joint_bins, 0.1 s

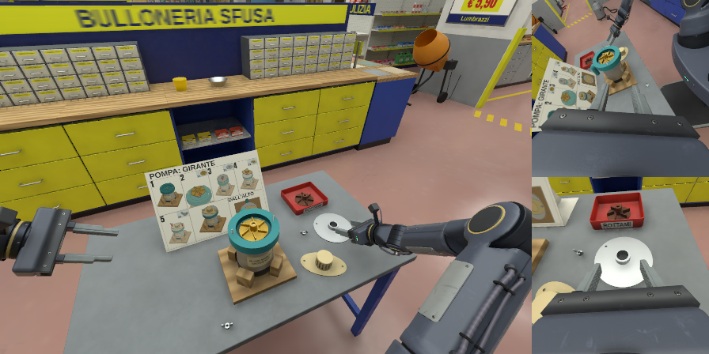R joints 55 40 14 94 77 27 43, 549 -464 69, 79 21 -57, 25 -97 -1, 70. L joints 32 10 16 94 36 85 44, 423 209 349, 9 -86 -51, -91 15 -40, 40. Torso joints 461. Camera 56 -23 739, 78 -20 -60, -26 -97 0

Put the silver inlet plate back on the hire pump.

127 131 128 125 129 127 127 163 128 128 128 128 128 128 128 93 128
